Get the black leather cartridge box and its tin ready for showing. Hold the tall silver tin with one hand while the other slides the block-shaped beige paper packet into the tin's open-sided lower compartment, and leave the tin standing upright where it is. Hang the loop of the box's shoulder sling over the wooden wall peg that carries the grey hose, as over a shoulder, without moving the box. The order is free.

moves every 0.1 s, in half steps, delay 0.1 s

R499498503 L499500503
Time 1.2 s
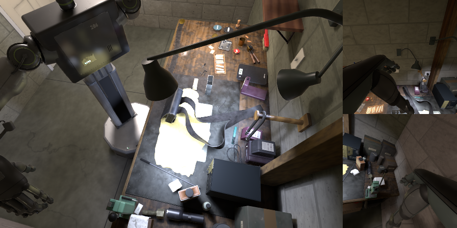C560 R386649273500600500566500425114t518487647i525624648m505625649r485625645l467623622e299644298 L509574446520581445402519493114t518513647i525376648m505376649r485375645l467377622e464554559

Lm500502500
Li498500500m500523498r500513501l500503501
Li495500500m500552482r500549492l502526508
L498498505i494500499m502563454r502569465l507563495
Lm503545450r503558437l509571462
Li498499500m502519465r503527449l506545446
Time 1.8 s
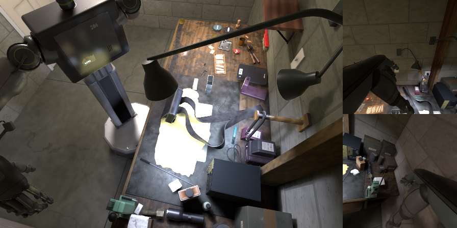C560 R386649273500600500566500425114t518487647i525624648m505625649r485625645l467623622e300644298 L509574446520581445402519493087t518513647i520377648m506439616r486439622l471427626e464554559

Ll501512458
Lm500501492l500500484
Lr500500497l501500496
L509504495496498502500m500500496l501500498
L519510485494496506500r500500497
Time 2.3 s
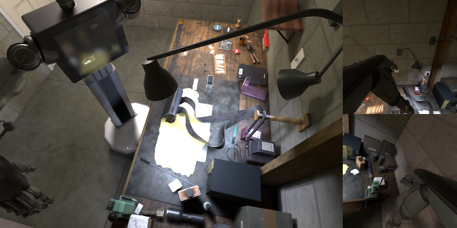C560 R386649273500600500566500425114t518487647i525624648m505625649r485625645l467623622e300644298 L509574446520581445402519492083t518513647i519376648m507448589r488453582l475455574e464554559

L538522470489492513500l500500498
L558536455484488520500r500499498l500499499
L572552445480482527500l500499499
L583564439477480528500l500499499
L587576442476478531500
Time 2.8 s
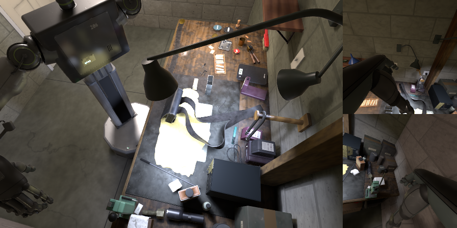C560 R386649273500600500566500425114t518487647i525624648m505625649r485625645l467623622e300644298 L518580438515578439401507484083t518513647i519376648m507448588r488452579l475454572e470550553

L585586447476476531500
L582594453477474533500
L579600462477474533500
L576606468477472533500
L571612475479472532500
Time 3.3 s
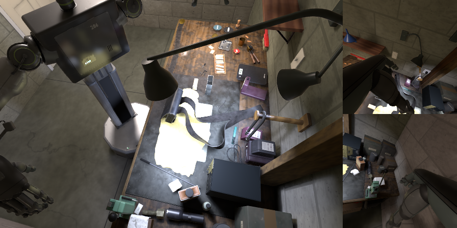C560 R386649273500600500566500425114t518487647i525624648m505625649r485625645l467623622e299644298 L535598427509570429407481470083t518513647i519376648m507448588r488452579l474453571e484547541

L566618483480472534500
L561620490481472533500
L556624499481470533500
L551626506484470534500
L543622513486470533500
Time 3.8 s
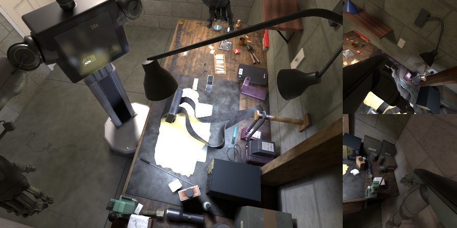C560 R386649273500600500566500425114t518487647i525624648m505625649r485625645l467623622e299644298 L548621423508561421421456458083t518513647i519376648m507448588r488452579l474453571e498550532

L535612518488472529500
L524592519490478524500
L516568516493482517500
L509544513495488512500
hold
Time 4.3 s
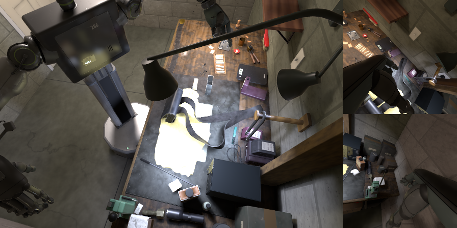C560 R387649273500600500566500425114t518487647i525624648m505625649r485625645l467623622e299644298 L554640425510557418438440450083t518513647i519376648m507448588r488452579l474453571e508555527

hold
L498500505
hold
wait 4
L497496506
hold
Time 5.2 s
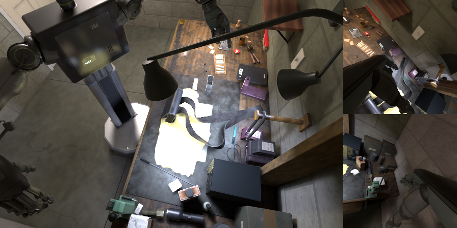C560 R386649273500600500566500425114t518487647i525624648m505625649r485625645l467623622e299644298 L555642426511556418440438449083t518513647i519376648m507448588r488452579l474453571e509556526

hold
hold
hold
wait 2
L497500504498500501500
L496502502496498505500
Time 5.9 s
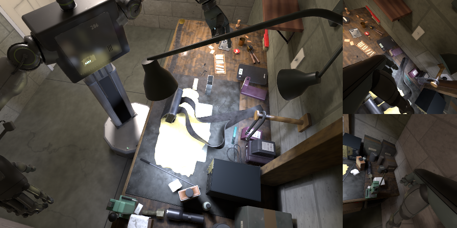C560 R386649273500600500566500425114t518487647i525624648m505625649r485625645l467623622e299644298 L555642426511556418440438449083t518513647i519376648m507448588r488452579l474453571e509556527

L494504501492496507500
L493508499488494511500
L491510496484494516500
L490514494478492519500
L489516492474488523500
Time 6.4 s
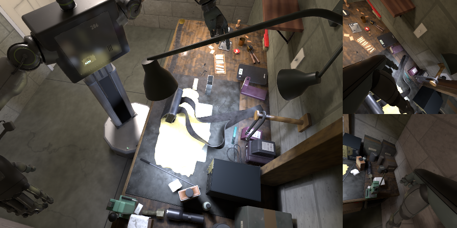C560 R386649273500600500566500425114t518487647i525624648m505625649r485625645l467623622e299644298 L554643425510552415444432452083t518513647i519376648m507448588r488452579l474453571e510559529

L486518491470486528500
L485518490465484532500
L484518488463484536500
L484518488460482540500
L483516486458480543500
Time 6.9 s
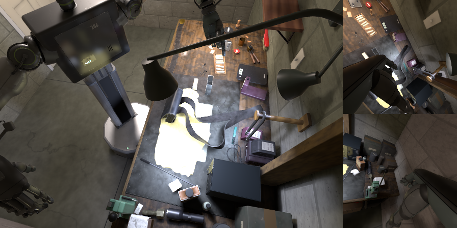C560 R386649273500600500566500425114t518487647i525624648m505625649r485625645l467623622e299644298 L552646422511535407463415463083t518513647i519376648m507448588r488452579l474453571e515570536

L483516486457478546500
L483514486456478549500
L484512488453478553500e520592537
L484508488453478555500e518606542
L486508491451476556500e517616543
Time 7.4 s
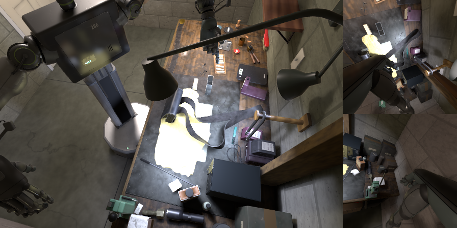C560 R386649273500600500566500425114t518487647i525624648m505625649r485625645l467623622e299644298 L549649418518510402497401489083t518513647i519376648m507448588r488452579l474453571e520585543

L487506493452476558500
L488506495452478558500
L491504496453478560500
L492502498453478560500
L495500498454480559500
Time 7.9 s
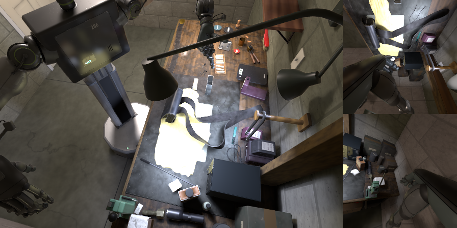C560 R387649273500600500566500425114t518487647i525624648m505625649r485625645l467623622e299644298 L549649415534488407535409524083t518513647i519376648m507448588r488452579l474453571e522606550

L496500500454482559500
L499502503455482556500
L500502504459484554500
L503502505460484551500
L503502505463486550500
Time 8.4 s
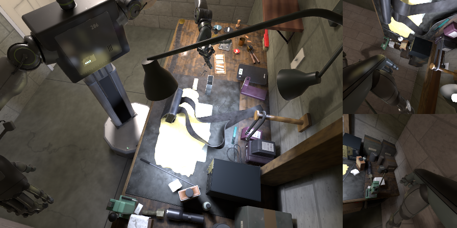C560 R387649273500600500566500425114t518487647i525624648m505625649r485625645l467623622e299644298 L550649416553478418560442555083t518513647i519376648m507448588r488452579l474453571e520628555

L504504507466488546500
L505504509468490542500
L505504509470490537500
L503502510474492532500
L503502510477494528500
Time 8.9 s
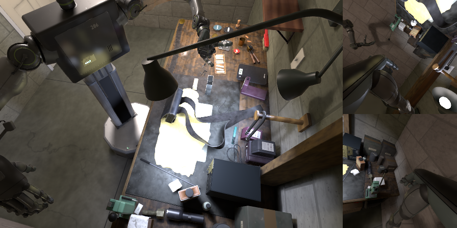C560 R387649273500600500566500425114t518487647i525624648m505625649r485625645l467623622e299644298 L551651417567479429567477570083t518513647i519376648m507448588r488452579l474453571e517645556

L502502508481494524500
L502502508484496518500
L501502506489496513500
L500500504493498508500
hold
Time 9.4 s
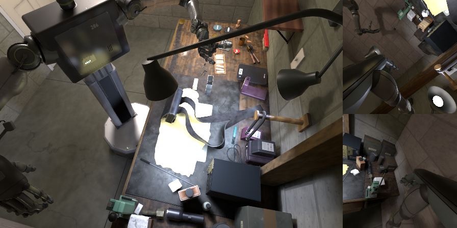C560 R386649273500600500566500425114t518487647i525624648m505625649r485625645l467623622e299644298 L552651418573482434567497574083t518513647i519376648m507448588r488452579l474453571e514654557

L499498503
hold
hold
hold
L495510512495498503500
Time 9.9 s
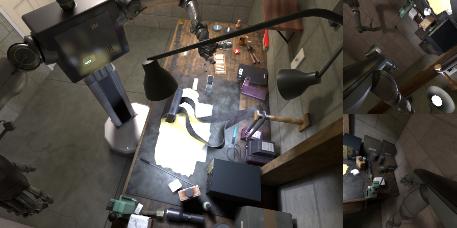C560 R387649273500600500566500425114t518487647i525624648m505625649r485625645l467623622e299644298 L553652419574482435566500575083t518513647i519376648m507448588r488452579l474453571e514655556

L493520520489496508500
L490530528481494515500
L489534531473492521500
L489536531468490524500
L489538531462490527500
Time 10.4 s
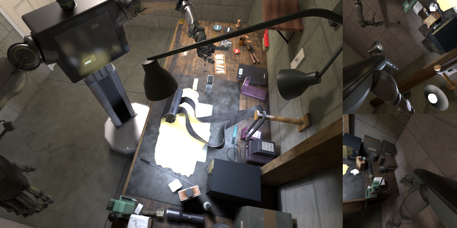C560 R386649273500600500566500425114t518487647i525624648m505625649r485625645l467623622e299644298 L552656423577482439563514576083t518513647i519376648m507448588r488452579l474453571e508663558

L489538531463490529500
L489540531462490530500
L489538531462490530500
L489540531462488530500
L489540531462488530500
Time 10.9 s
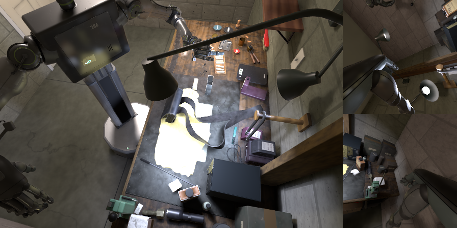C560 R386649273500600500566500425114t518487647i525624648m505625649r485625645l467623622e299644298 L550664429585483450552545573083t518513647i519376648m507448588r488452579l474453571e493685557

L489540531461488528500
L491540530461490528500
L491540530461490528500
L491540530461490528500
L492542532461490528500
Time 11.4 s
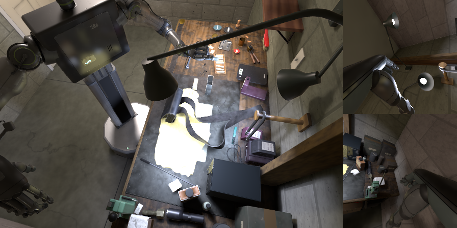C560 R386649273500600500566500425114t518487647i525624648m505625649r485625645l467623622e299644298 L549673435591489460535572560083t518513647i519376648m507448588r488452579l474453571e475703551

L491542530461490528500
L491542530461490528500
L491540530461488528500
L491540530461488528500
L493540529461488528500
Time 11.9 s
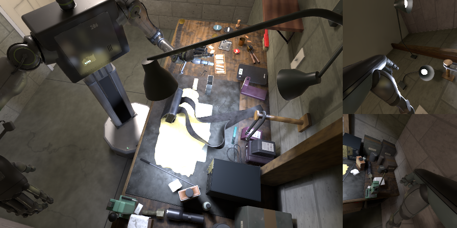C560 R386649273500600500566500425114t518487647i525624648m505625649r485625645l467623622e299644298 L547682441595497468516591539083t518513647i519376648m507448588r488452579l474453571e458714543

L493542529459488529500
L495540528458488527500
L494540526460488526500
L494540526460488526500
L494540526461488528500
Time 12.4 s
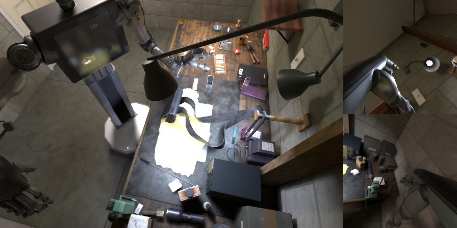C560 R386649273500600500566500425114t518487647i525624648m505625649r485625645l467623622e300644298 L546690446597507475496599512083t518513647i519376648m507448588r488452579l474453571e444722533

L495540525461486528500
L494538523461486528500
L495538521460486526500
L495538521460486526500
L495538521460484526500
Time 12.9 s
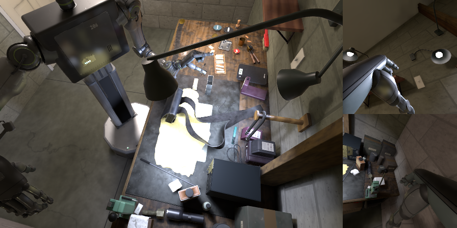C560 R386649273500600500566500425114t518487647i525624648m505625649r485625645l467623622e300644298 L545699451596519480477596484083t518513647i519376648m507448588r488452579l474453571e434726524

L495538521460484526500
L497536520461484528500
L497534520462484527500
L499534519462482527500
L499534519461482525500
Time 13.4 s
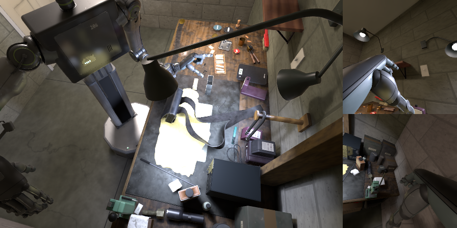C560 R386649273500600500566500425114t518487647i525624648m505625649r485625645l467623622e300644298 L544707454593531483464582456083t518513647i519376648m507448588r488452579l474453571e427728515

L498534517461482525500
L499532514462480527500
L499532514462480527500
L499530512463480529500
L499532512463480529500
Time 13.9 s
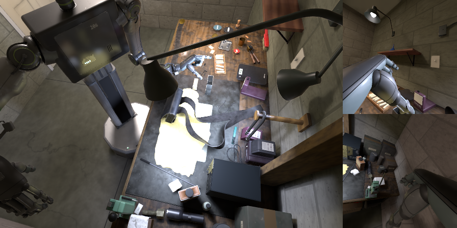C560 R386649273500600500566500425114t518487647i525624648m505625649r485625645l467623622e300644298 L544714457589543485459560432083t518513647i519376648m507448588r488452579l474453571e427730508

L499530512465478528500
L501528511465478528500
L501528511465476528500
L500526509466476530500
L500526509466476530500
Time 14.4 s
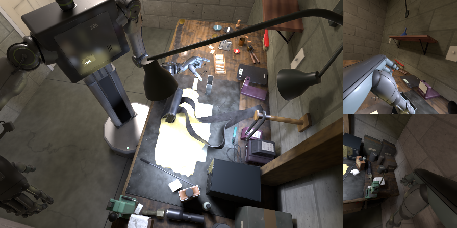C560 R386649273500600500566500425114t518487647i525624648m505625649r485625645l467623622e300644298 L543720459582555485462533414083t518513647i519376648m507448588r488452579l474453571e433731503

L501524506469476531500
L501524506471474530500
L501524506474476528500
L501524506478478526500
L501526506484484518500
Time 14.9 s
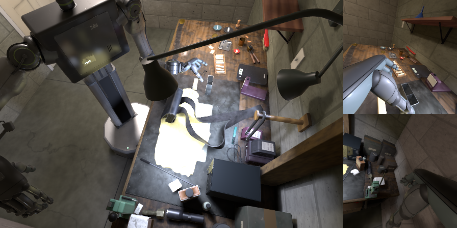C560 R386649273500600500566500425114t518487647i525624648m505625649r485625645l467623622e299644298 L543726460573567485473507404083t518513647i519376648m507448588r488452579l474453571e447732501

L500530504491490512500
L500526504
L499518503
hold
hold
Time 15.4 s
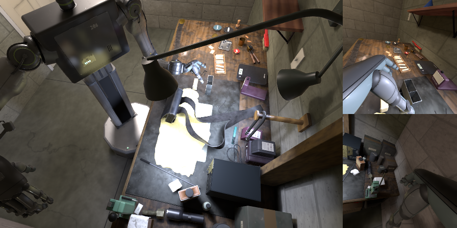C560 R386649273500600500566500425114t518487647i525624648m505625649r485625645l467623622e299644298 L543731460569571485479500402083t518513647i519376648m507448588r488452579l474453571e452731502

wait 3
L502500504
hold
hold
L501500502
hold
L501500502
hold
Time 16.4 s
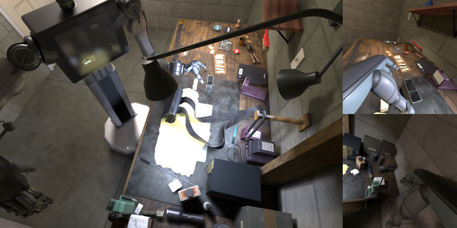C560 R386649273500600500566500425114t518487647i525624648m505625649r485625645l467623622e299644298 L543731460569571485479500402083t518513647i519376648m507448588r488452579l474453571e452731502

hold
L511510499t500497501i499509502
L522522495t500495501
L534532491t500496501
L537536489t500495500
L537538489t499497501i500502501
L534538491t500491502i501509501m500500497r500500498l501500498
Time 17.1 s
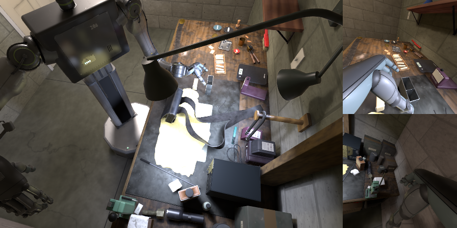C560 R386649273500600500566500425114t518487647i525624648m505625649r485625645l467623622e299644298 L547736459569571485479500402073t518507648i518384650m507448588r488452579l474453571e455731501

L529538495t500498500i500500499m500499500r500499500l501500500
L526536497t500497500i501500500m501500500r500500499l500500499
L523532497t500505499i500495499m500500502r500500501l500500501
L519528497t500501499i500502499
L513518500t500497499i499506499
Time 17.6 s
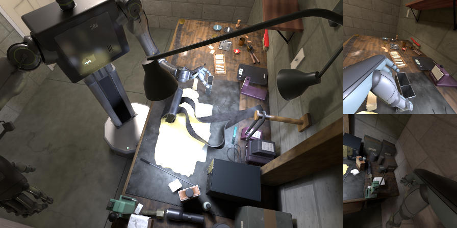C560 R386649273500600500566500425114t518487647i525624648m505625649r485625645l467623622e299644298 L554743457569571485479500402068t518503649i518387650m508448588r488452578l475453570e459730501

Lt500492499i500509499
Lt500490500i500510500
Lt500490500i500506500
Lt500498500
Lt500491500i500511500m500500498r500500498l500500498
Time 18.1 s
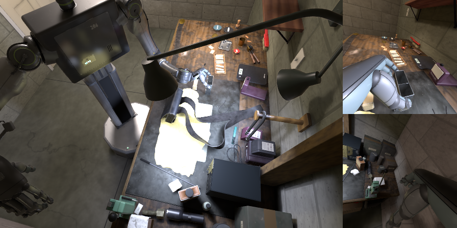C560 R386649273500600500566500425114t518487647i525624648m505625649r485625645l467623622e299644298 L555746457569571485479500402056t518496648i518396649m507448589r488452579l475453571e460730501

Lt501483500i502520499m500500496r500500496l501500497
Lt501479500i502523499
R502498504t500502501i500498501m500498500r500498500l500499501 L499498503t501479500i502521499m500500496r500500496l501499497
R514500504504496495500t500505501i500495501m500495500r500495500l500497502 L499486503t501476499i501522498m500500496r500500497l501499497
R529502503510492493500m500495500r500495500 L500468500r500500497l501499497
R549502507515484485500t500504500i500496500m500495500r500496500l500497501 L502446495500502500500m500500496r500499497l500500497
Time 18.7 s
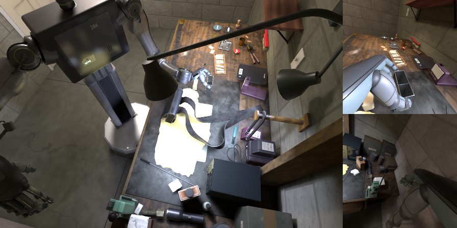C560 R387649273500600501566500425114t518490648i525621649m505622649r485623645l467622623e300644298 L555745457569571485479500402055t518496648i518398649m507448583r488452573l475453566e460730501

R568498513519478481500t500506501i500498500m500499500l500498501 L503428489501506502500
R583492523520470478500t500501500i500500499m500499500 L509416475502512504500m501500496r500499497l500500497
R590486531521466475500m500499500 L516410457502518504500
R594478540520464473500 L521414438503526505500m500499497r500499497l500499498
R593472545520462473500 L525424425505530509500
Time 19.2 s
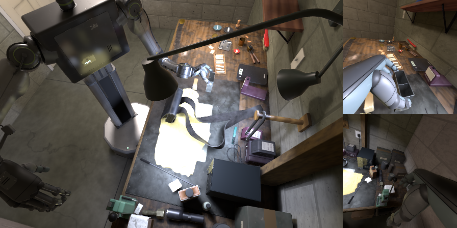C560 R400649276511598514577500437106t518495648i525618649m505618649r485619645l467616626e310650296 L556732453567572482473501404054t518496648i518398649m508448577r489451569l475452562e467728499

R591464551519462472500i500499501 L527434415506534511500
R589460554517462473500 L528442410507538510500m500499499r499498499l500499499
R585454556516462471500 L525450407507538510500
R582450560516462471500 L522454406507540510500
R579446562516462471500 L518458406507540508500
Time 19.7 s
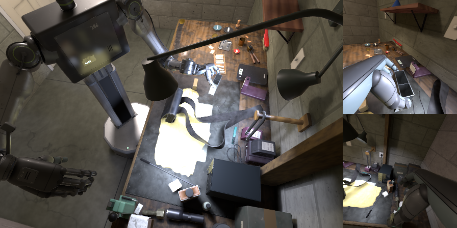C560 R419642286522592531591492458106t518494648i525617650m505618649r485619645l467616626e326656293 L561719435557577471452502412055t518496648i518398649m507446575r488449567l474451561e480725489

R577444563516462471500 L516460407507540508500
R573442563515462469500 L512464409507540508500
R572440561517464468500 L510464408508540507500
R571438559517464468500 L506464410508540507500
R571436559520466469500 L502466410508538507500
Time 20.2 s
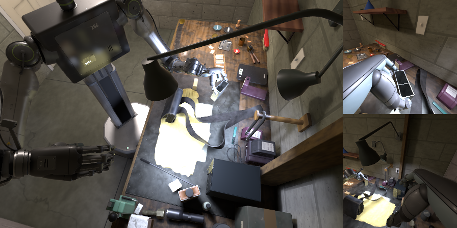C560 R435631299530583548595476482106t518494648i525617650m505618649r485619645l467616626e342658293 L564712416543582462430503429055t518496648i518398649m508446575r488449567l474451560e489721478

R572436557521466468500 L498466412508538507500
R572436554523468467500 L496466413507540508500
R576438548526470468500 L493466415507540508500
R579442541529474469500 L489466417506540506500
R586450533532478471500 L487466416507540505500
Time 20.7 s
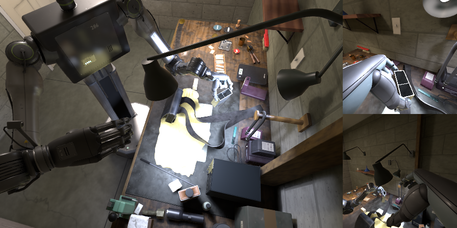C560 R450618310533567566590457499106t518494648i525617650m505618649r485619645l467616626e361659295 L564706398527586458414503450055t518496648i518398649m508446575r488449567l474451560e496716467

R593460525537482471500 L483466418506540503500
R605478514541486475500 L480466417506540503500
R614496504544492481500 L477466419506540503500
R621520493545498487500 L475466420505542504500
R623542488546504493500 L474464423504542503500
